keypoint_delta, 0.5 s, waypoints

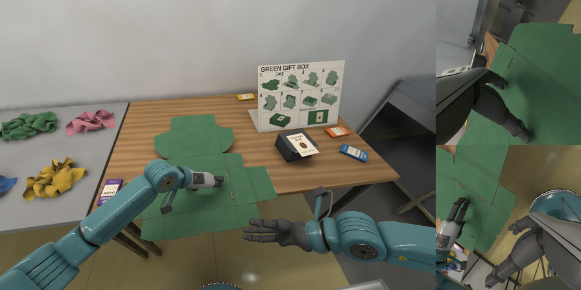R 84 470 145, -99 1 11, 2 100 8, 96, tips 15 -12 123, 21 105 125, 4 106 125. L -52 562 321, -6 92 39, -99 0 -14, 96, tips 15 12 123, 21 -106 124, 4 -106 125. Base. Head -8 47. Camera 1359, 0 73 68, 100 0 0

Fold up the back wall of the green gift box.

R529483653497512447501504489t500500500i500501500m500500500 L499515501502501500502500500t501500500i500500500m499499500 B500500500
